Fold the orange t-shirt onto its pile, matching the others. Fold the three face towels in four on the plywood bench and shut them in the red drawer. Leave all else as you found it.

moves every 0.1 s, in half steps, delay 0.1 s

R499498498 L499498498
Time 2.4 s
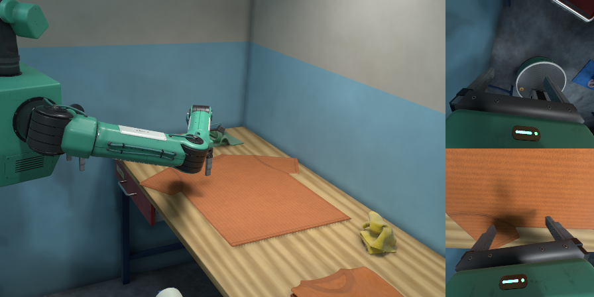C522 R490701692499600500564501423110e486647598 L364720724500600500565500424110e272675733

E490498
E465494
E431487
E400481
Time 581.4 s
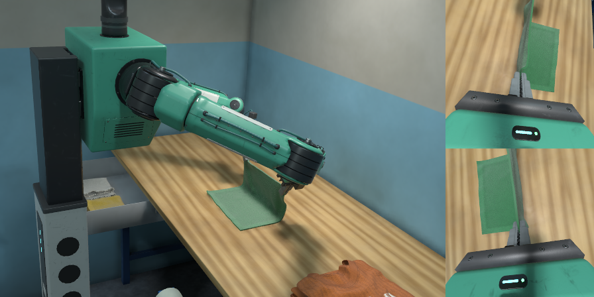C522 R566696644474585546588501547003e556620533 L537694701528579445412499453003e432632751

R466508484514500474500 L467510482513500475500e455498512
R467508482514500474500 L467510482513500475500
R465510481513500475500 L466510484513500475500
R467514482511500479500 L466516484511500479500
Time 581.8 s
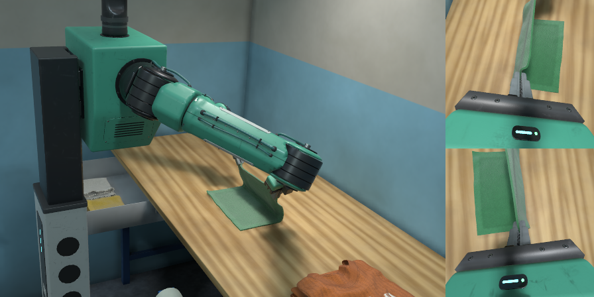C522 R559699641491583555587480546003e553620523 L531697698543577453413520454003e422632753

R467518485510500481500 L468520483509500480500
R468522483510498482500 L468522483508500481500
R468522483510498482500 L468522483510500482500
R468520483510500482500 L468522483510500482500
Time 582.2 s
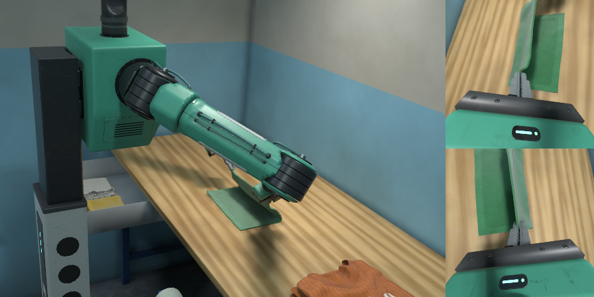C522 R552703637502579561582464544003e549624517 L524701695554573458417536456003e413634754

R468520483510500482500 L468522483509498484500
R472520485508500486500 L472522485508498486500
R474520488506500489500 L475522487506500489500
R478520490505500491500 L479522489505500491500
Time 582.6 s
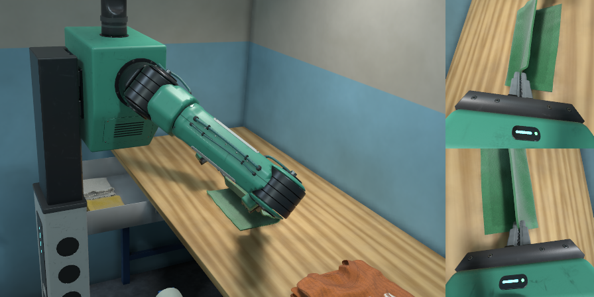C522 R546708634510575566578453542003e542632511 L518706691562569463422547459003e405639752

R479520489506500489500 L478522490505500491500
R477520488506500489500 L477524488505500491500
R477518488505500491500 L477522488505500491500
R481514490504500493500 L481518490505500491500
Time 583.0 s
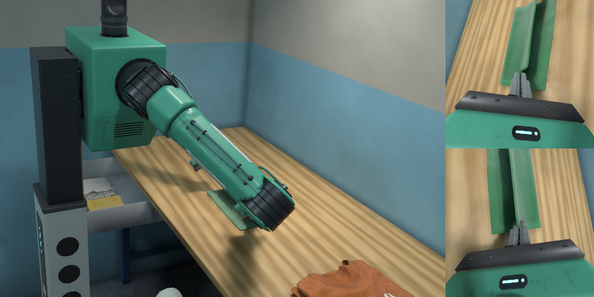C522 R541712632515571568574446540003e536638507 L513711689566567465425553461003e399643749

R486512492504500493500 L486512492504500493500
R489510494504500493500 L488510493504500493500
R489510494503500495500 L488512493504500493500
R488508493503500495500 L487512495504498493500
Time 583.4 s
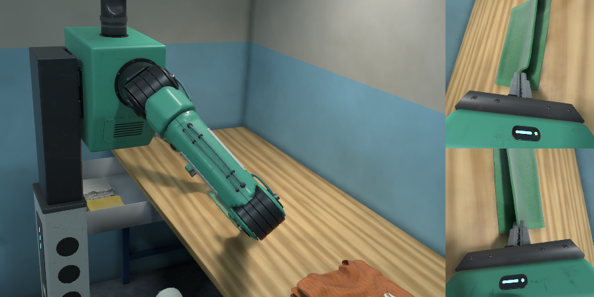C522 R538715630519569570572442538003e532642505 L510715687569564467428558462003e395647746

R488508493504500493500 L488510496503498495500
R491504495 L493504496
L496500498501500498500
hold
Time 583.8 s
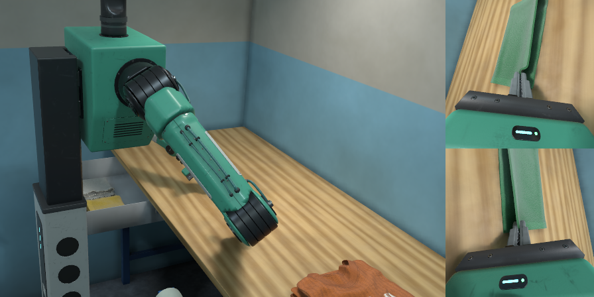C522 R536717629521567571569438537003e528645503 L508717686572562469430561463003e391650743

hold
hold
L498498499
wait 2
R502504501502500496500 L497504496502500496500
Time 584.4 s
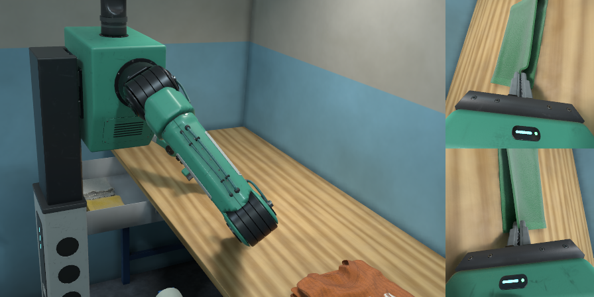C522 R536717629521567571570438537003e528645503 L508717686572562469430561463003e391650743

R504508502504500493500 L497510494504500493500
hold
hold
hold
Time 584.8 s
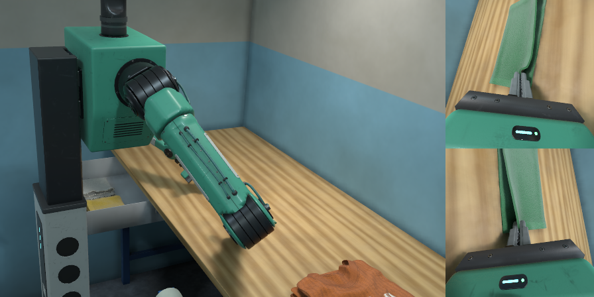C522 R537719629523565572568436536003e526647503 L508718685573561469432564464003e389652741

hold
hold
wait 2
R499498502
hold
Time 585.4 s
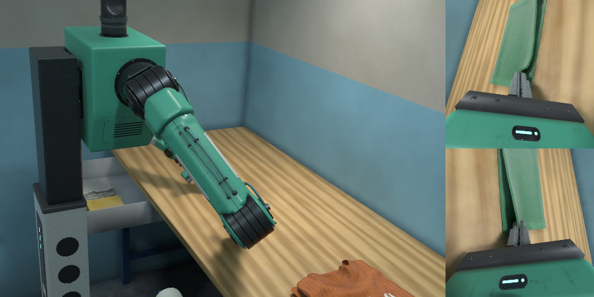C522 R537719629523565572568436536003e526647503 L508718685573561469432564464003e390652741

hold
hold
R499496497501500498510 L498498499501500498510
R499496497500500500513 L498496499501500498513
R496496498500500500500
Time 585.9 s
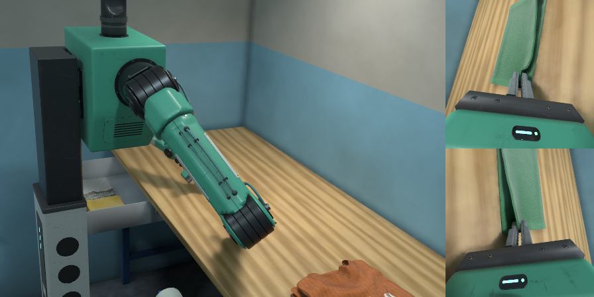C522 R537718629523565572568436536015e526647503 L508718685574560470432564464016e389652741

R496494498500500500508 L498496499500500500508
L498496499
R499494497 L496494500
R500490484 L486490509
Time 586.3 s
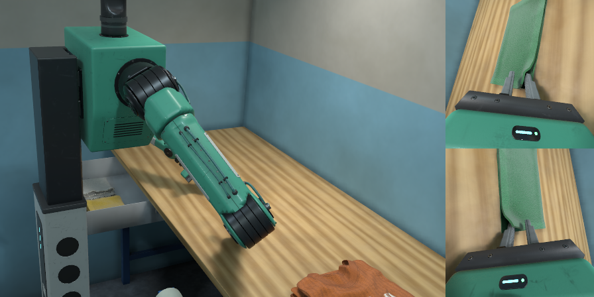C522 R537718629523565572568436536024e527646503 L508718685574560470432564464024e389652741

R502484471 L478486520
R501482464 L472482526
R498480465501500498507 L471482525500500500507
R501474464 L471474525
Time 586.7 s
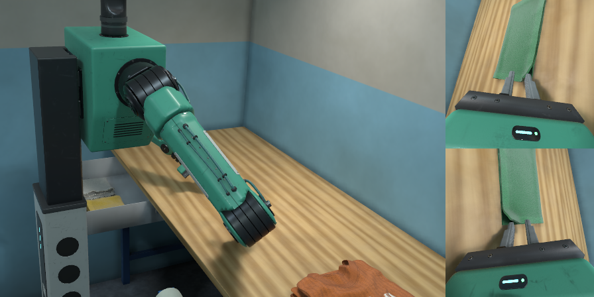C522 R537715623523565572568436536024e526643498 L503715690574560470432564464024e386648744

R501464464500500500512 L471466521500500500512
R503458465 L472462521
R501456464500500500504 L471462521498500499504
R501458464 L471460521
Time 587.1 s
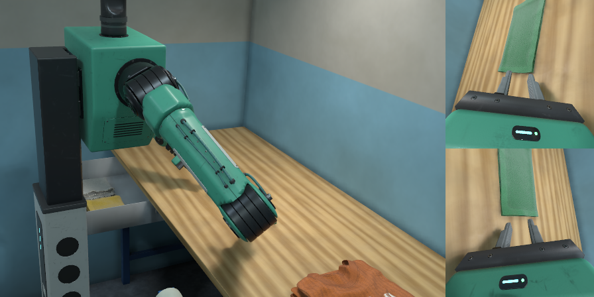C522 R538707616523565572567436536040e526635491 L497708695574561470432564464040e380640748

R501460469 L473464520
R500474479 L483476511
hold
hold
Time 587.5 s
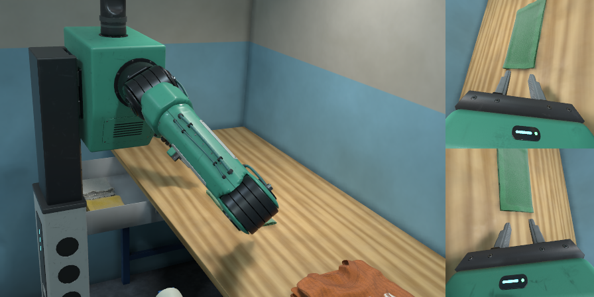C522 R538701610523565572567436536040e525626485 L493702698574560469433564464040e376631751

L500500500
hold
hold
R500500504498512508500 L492496507497494505500
R501502510496526516500e508520518 L486494517494488511500
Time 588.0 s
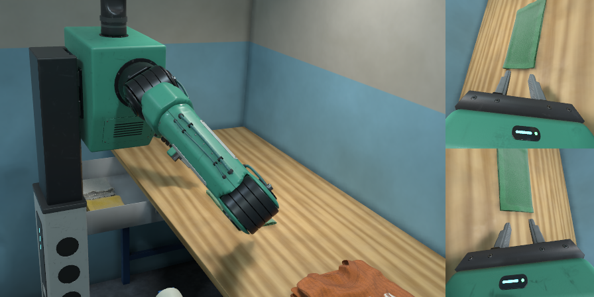C522 R538701610523565572567436536040e525626485 L493702698574560469433564464040e376631751

R502504513495530518500 L484494521493486512500
R502504513493530517500 L485494519493484512503
R503504511493530517500 L485492519493484512500
R502504513495530518500 L485492519493484512500
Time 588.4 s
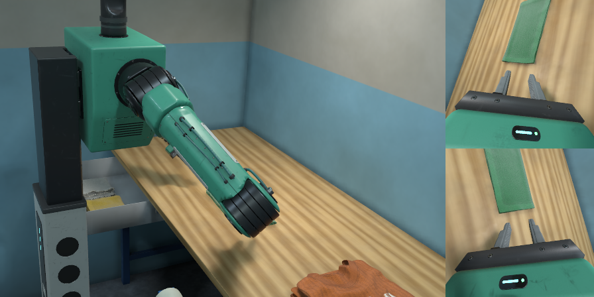C522 R539702613529571564581446523040e526631489 L490701702571565474432556454042e373628752

R502502513495530518500 L485492519494484511500
R503502511495530518500 L485494519494484511500
R503504511495530518500 L485494519493486512500
R502504513495530518500 L485494519493486512500
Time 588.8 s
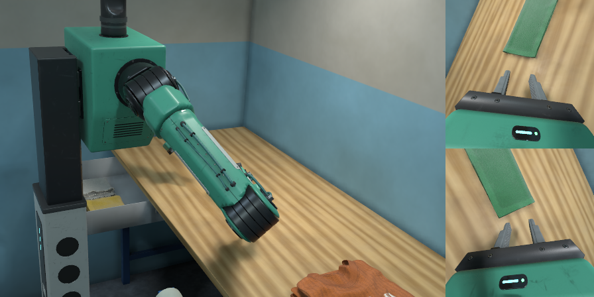C522 R540703616532577555591459506040e527638495 L487700706568570479433548443043e371625752

R502504513493528517500 L485494519493484512500
R503502511493528517503 L485494519493484512503
R503502511495530518500 L485492519493484512500
R502504513495530518500 L485492519493484512500
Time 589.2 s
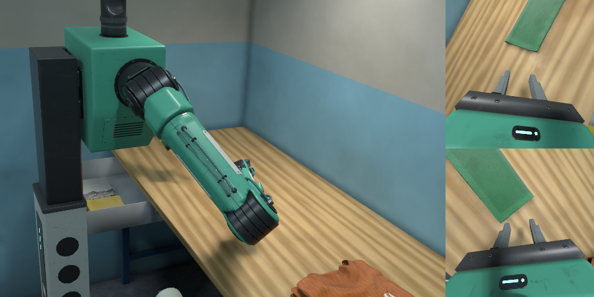C522 R541704618531584544595471487043e528644502 L484699711564575483436539433044e370621753

R503504511495530518500e511520538 L485494519495484513500
R503504511495530518500 L485494519493486512500
R503502511495530518500 L485492519493486512500
R503502511493530517500 L485492519493484512500
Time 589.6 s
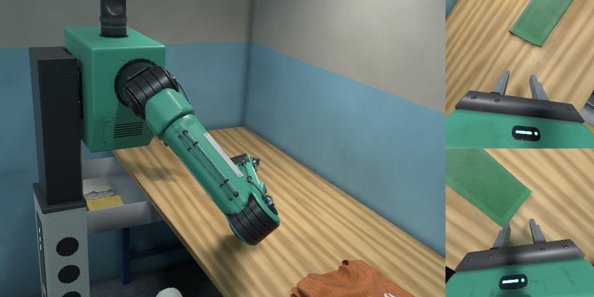C522 R542705621528590534593483467043e530648509 L481698715558580486441529425046e369618754

R503504511493530517500 L485492519493484512500
R502504513495528518500 L485494519494484511500
R503504511495528518500 L485494519494484511500
R503502511495530518500 L486494517493486512503
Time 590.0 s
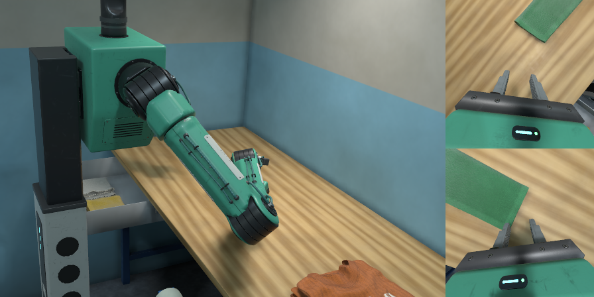C522 R543706624522594525585494448043e531653517 L478696720553584488449521417046e368615755

R503502511495530518500 L485492519493486512500
R503504511495530518500 L485492519493484512500
R503504511495530518500 L485492519493484512500
R503502511495530518500 L486494517493484512500
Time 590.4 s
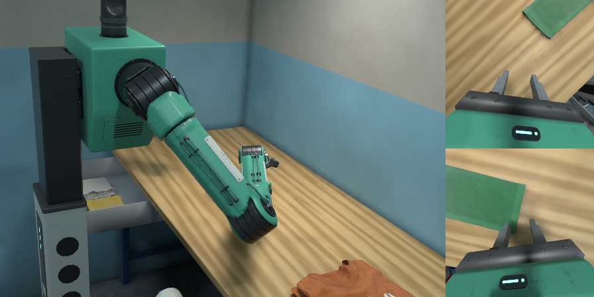C522 R543707627513598517572502430043e531657524 L475695725546588490457512410049e367612755

R503502511495530518500 L485494519495484513500
R503504511493528517500 L486492517493484512500
R503504511493528517500 L486492517493486512500
R503504511496528516500 L485494519493484512500
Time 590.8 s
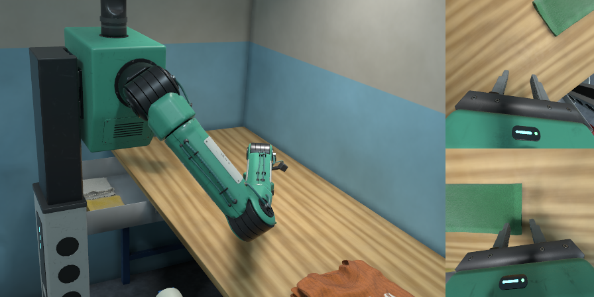C522 R544708630503599510554507416043e530660531 L472694729539592490468504405049e367609756

R501514507499518511500 L486496522495480513500
R497526505 L485496524496476516500
R497532505 L485496524498472517500
R497532505 L485498524498472517500
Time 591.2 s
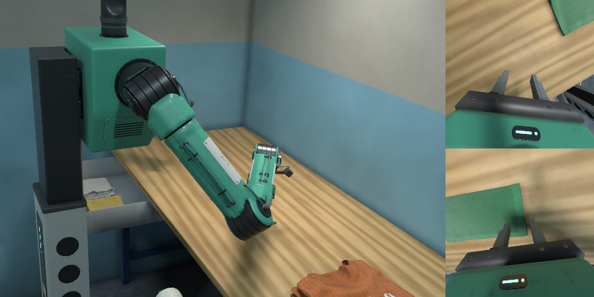C522 R545711632496600508541509409043e529662535 L469693734531595491482497402049e367608756

R497530505 L485498524498472517500
R497528505 L485498524496474516500
R498518504 L491498513497484510500
Re505496503
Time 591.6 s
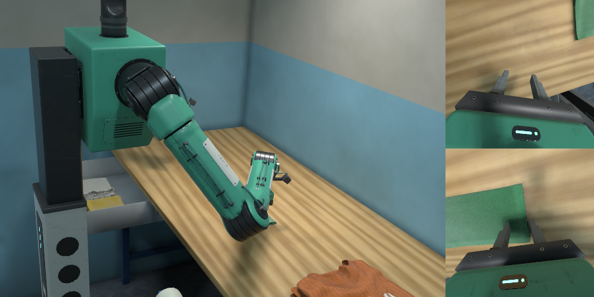C522 R544718634496600508542509410043e527664537 L466693740520598494503493400049e368609756

hold
R500498496
hold
hold
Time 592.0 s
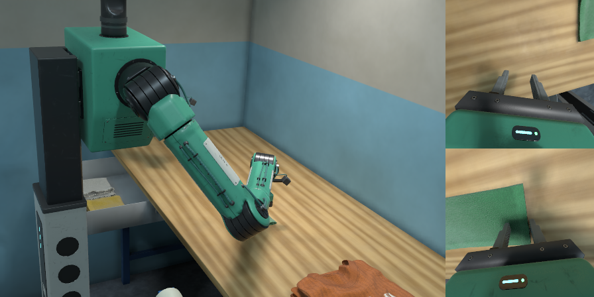C522 R544719634496600508542509410043e528664537 L466693741519598494506493400049e368609756

R499498497
R500498496
hold
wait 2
R499506497
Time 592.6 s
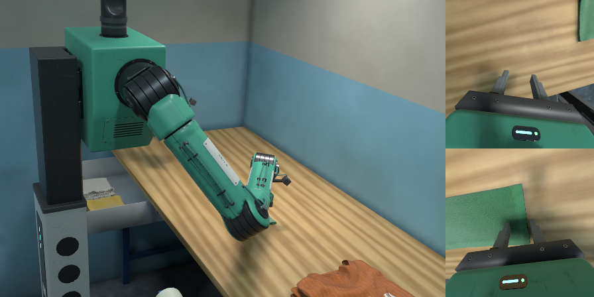C522 R544719633496600509542509410043e528664537 L466693741519598494505493400049e368609756

R499512497
R499514497
R499514497
R499514497
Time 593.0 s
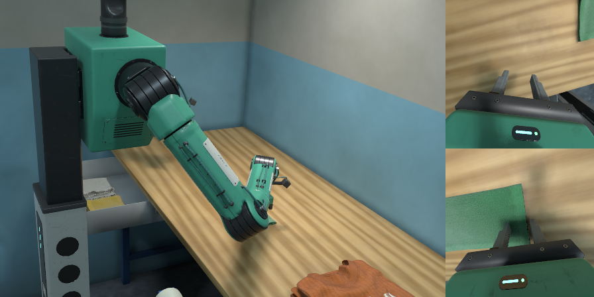C522 R544722633496600508542509410043e527664537 L466693741519598494505493400049e368609756

R499514497
hold
hold
hold
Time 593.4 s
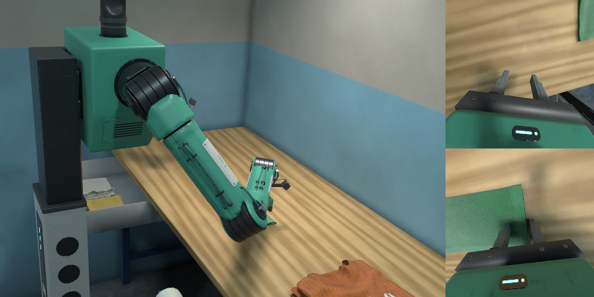C522 R544723633496599509542510410043e527665537 L466693740519598494505493400049e368609756

hold
R498506499500500500496
R497506501500500500492
R497506501500500500500
R498506499500500500495
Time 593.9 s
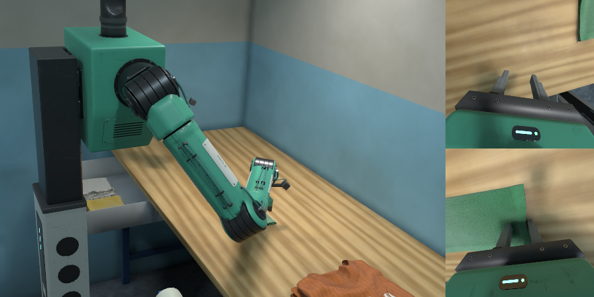C522 R544723634496599510542511410034e527665537 L466693741519598494505493400049e368609756

R497506501502500501500
R497506501502500501496
R496506503502500501500
R496506503504500502495
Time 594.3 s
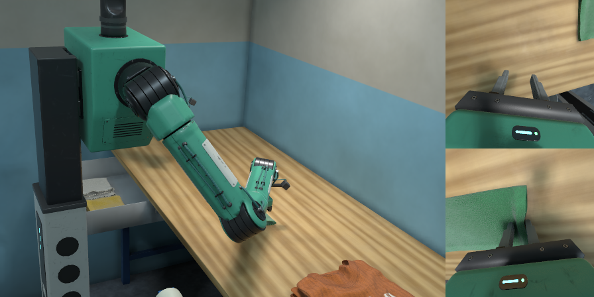C522 R544723635495599512542513410026e526665537 L466693740519598494505493400049e368609756

R496506503504500502500
R497506501504500502496
R496506503505500503500
R497506501505500503495
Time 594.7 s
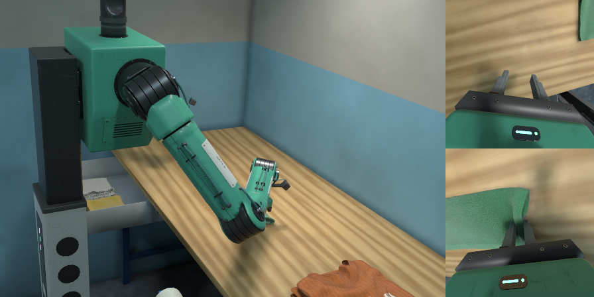C522 R543723636493599515542516411017e526665537 L466693740519598494505493400049e368609756

R495506502504500502500
R495506502502500501495
R496504503
R496504503500500500494
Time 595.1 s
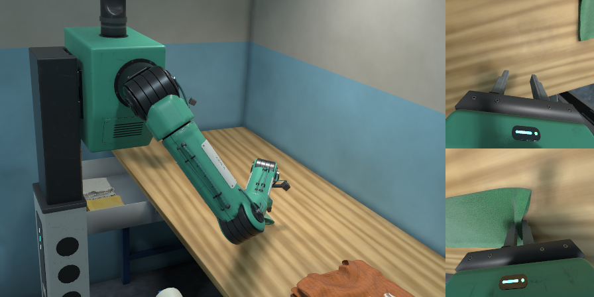C522 R543723637492598518541519411012e525666536 L466693740519598494505493400049e368609756

R496506503500500500494
R496506498500500500495
R497504496500500500495
hold
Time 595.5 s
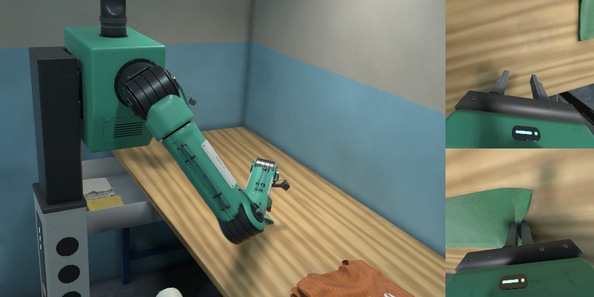C522 R543723637492598518541520411008e525666536 L466693741519598494505493400049e368609756

R496506498497500501500
hold
hold
R495494502498500499500
R493482508496500498500
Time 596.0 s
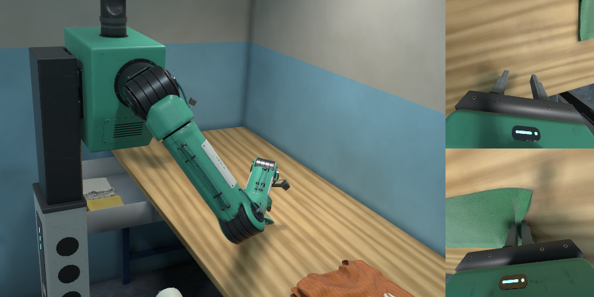C522 R543723637492598517541519411008e525666537 L466693741519598494505493400049e368609756

R492474511496500498500
R492470511496500498500
R493468512496500498500
R494470511495500497500
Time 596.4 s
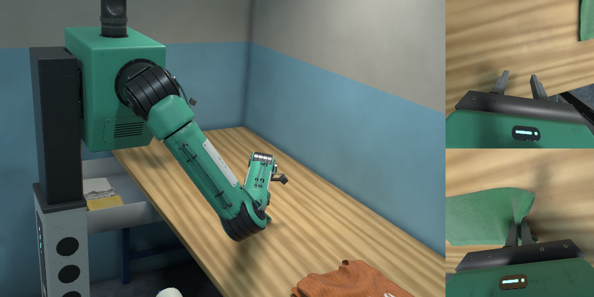C522 R541718640494599515541516410008e526666540 L466693741519598494505493400049e368609756

R491472516493500496500
R488472523490500497500
R487472527488500496500
R487472527489500494500
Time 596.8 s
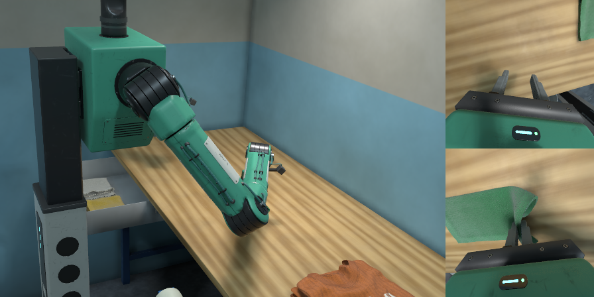C522 R539712644496599509542510410008e528665546 L466693740519598494505493400049e368609756

R487474525489500494500
R487474525488500493500
R485476528488500493500
R484480530488500493500
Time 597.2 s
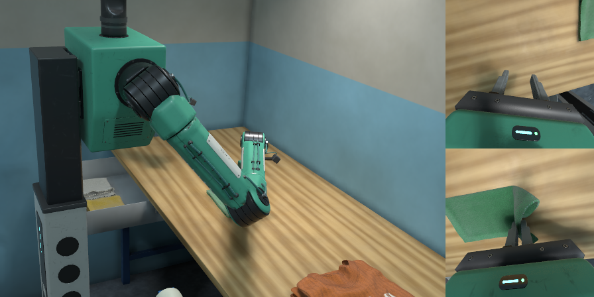C522 R537707650500600501542501409008e530664557 L466693741519598494505493400049e368609756

R486482531485500494500
R486484531485500494500e507482563
R484484530486500492500e515472560
R485484528488500493500e518468555
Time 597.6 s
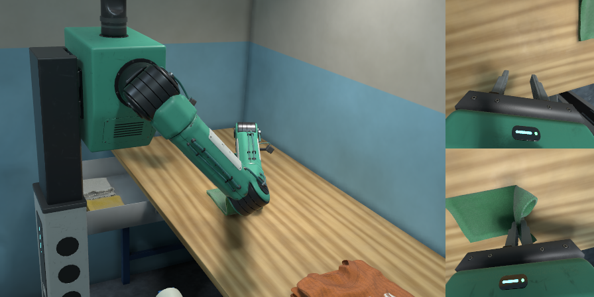C522 R533703657504599490541489410008e531662569 L466693741519598494505493400049e368609756

R491488516493500496500e512478536
hold
hold
hold
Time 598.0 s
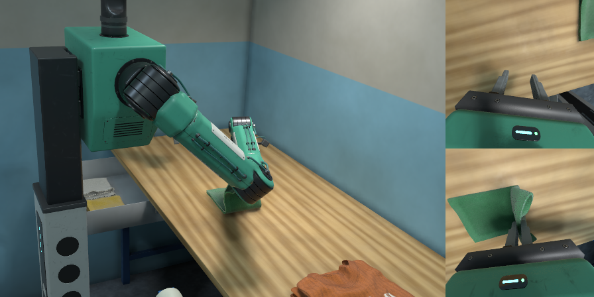C522 R531701661507598484541483410008e533657577 L466693741519598494505493400049e368609756

hold
hold
hold
hold
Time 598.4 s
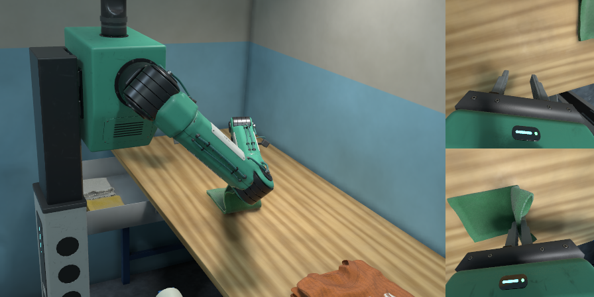C522 R531701661507599484541483410008e533657576 L466693741519598494505493400049e368609756

L499498497
R496500503496498498500
R491502516491498495500e508478536
R487504527489500492500e514464553
R488504530488500489500e512462559
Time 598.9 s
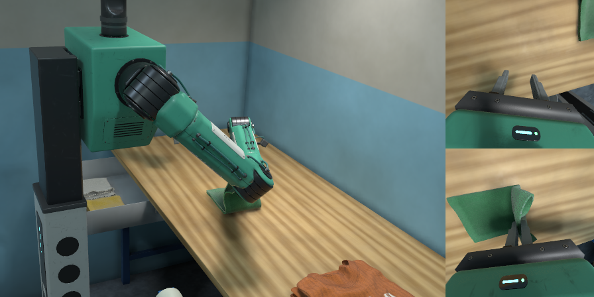C522 R530702663509598482542480411008e534656580 L466693740519598494505493400049e368609756

R486506526487500491500e504464559
R486504526487498491500e501462562
R487506527489498492500e499462561
R488510526490500493500e494468558
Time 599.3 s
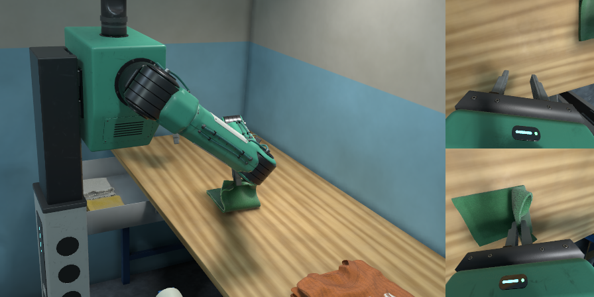C522 R528703669516595472540468414007e535648592 L466693741519598494505493400049e368609756

R488514526490500493500e485476553
R487516525492498493500e477486551
R487516525493498492500
R488516526493498492500
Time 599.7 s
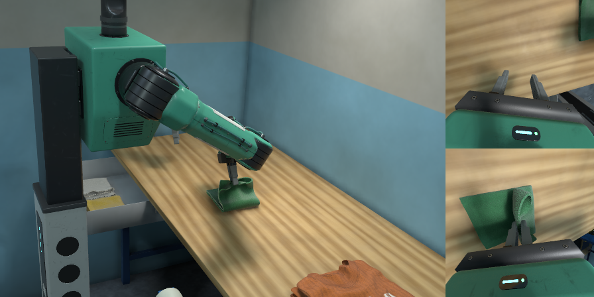C522 R525707675521592466539460417007e533643603 L466693741519598494505493400049e368609756

R487518525490498493500
R489518521489500494500
R490520519491500495500
R490520518491500495500
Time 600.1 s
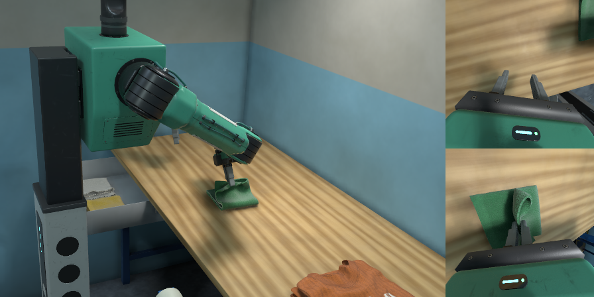C522 R522711681526588460537452420007e525643613 L466693741519598494505493400049e368609756

R490520518491500495500
R490520519489500494500
R491516516
R494506506497500496500
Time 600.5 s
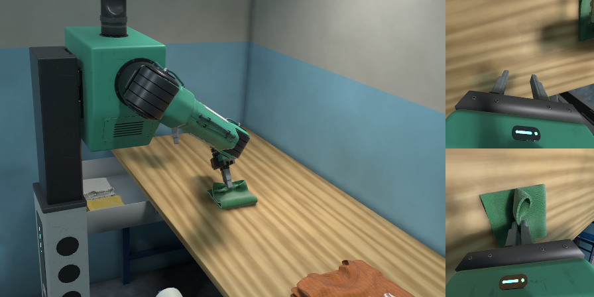C522 R521716686529584453535446424007e515642622 L466693741519598494505493400049e368609756

hold
R500498496
hold
hold
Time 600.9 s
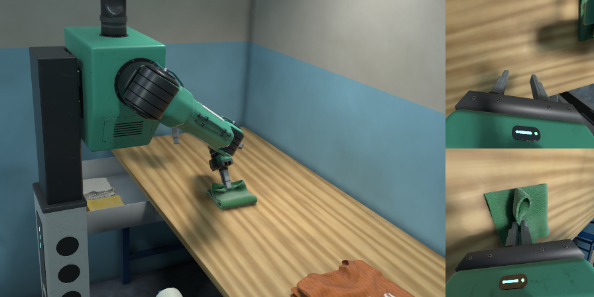C522 R520717687530583452534444424007e513642624 L466693741519598494505493400049e368609756

R499498497500500500505
R499498497
hold
R498496499
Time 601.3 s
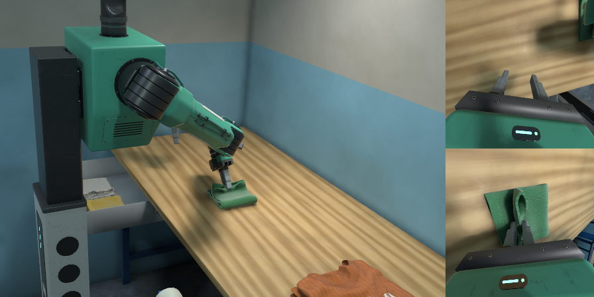C522 R520717687530583452534444424012e513642624 L466693741519598494505493400049e368609756

R498496499500500500512
hold
R499498497500500500512
hold
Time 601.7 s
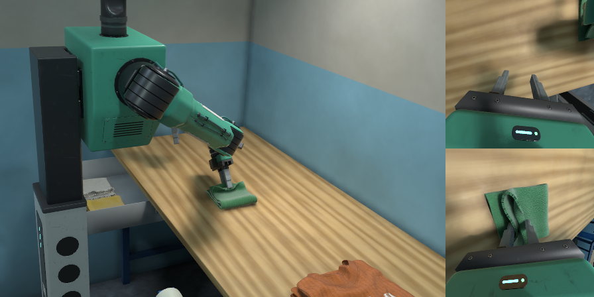C522 R520717687530583452534444425024e512642624 L466693741519598494505493400049e368609756

R498498499
R495492502502500501500
R493484505507500504500
R493480508509500505500
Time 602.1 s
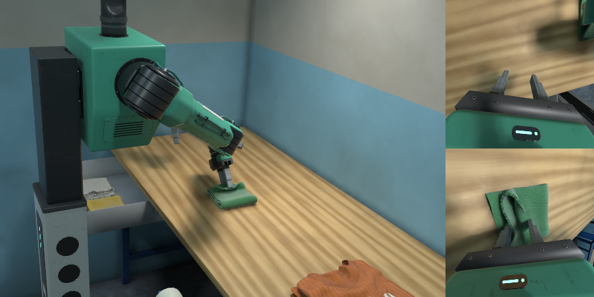C522 R519717687529583453535445424036e512642624 L466693741519598494505493400049e368609756

R495478509512500504500
R493478510512500504500
R493478510509500505500
R493476510510500507500
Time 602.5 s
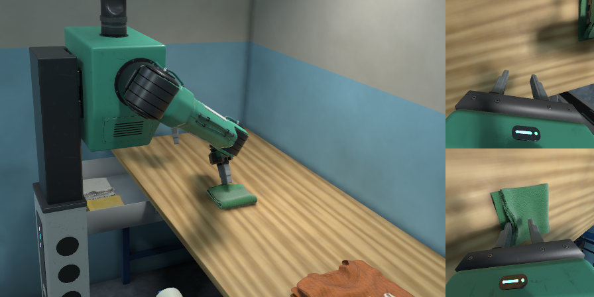C522 R518712690527587459536452420036e516641622 L466693741519598494505493400049e368609756

R493474508513502509500
R494472506514502512500e525492487
R494470506514502512500
R494470506514502512500
